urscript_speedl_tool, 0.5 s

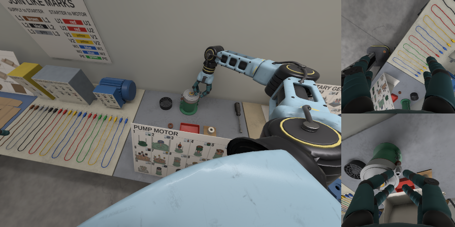R 176 521 479, -12 97 -21, 88 0 -47, 17, tips 18 -16 131, 19 17 131, -19 16 132, -19 -17 131. L -495 331 75, 0 100 0, -44 0 90, 112, tips 19 66 131, 19 -66 131, -19 -66 131, -19 66 131. Base. Head -26 57. Camera 684, 0 84 54, 100 0 0

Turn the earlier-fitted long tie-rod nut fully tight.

speedl(in_tool([0.000, 0.000, 0.000, 0.00, 0.00, 0.00]), a=5) # right
rq_move(242) # right
set_thumb([-0.001, 0.015, 0.000]) # right
set_index([0.000, -0.013, 0.000]) # right
set_middle([0.000, -0.014, 0.000]) # right
set_ring([0.000, 0.014, 0.000]) # right
speedl(in_tool([0.000, 0.000, 0.000, 0.00, 0.00, 0.00]), a=5) # left
rq_move(0) # left
set_thumb([0.000, 0.000, 0.000]) # left
set_index([0.000, 0.000, 0.000]) # left
set_middle([0.000, 0.000, 0.000]) # left
set_ring([0.000, 0.000, 0.000]) # left
set_base([0.000, 0.000, 0.000])
set_head([0.00, 0.00])
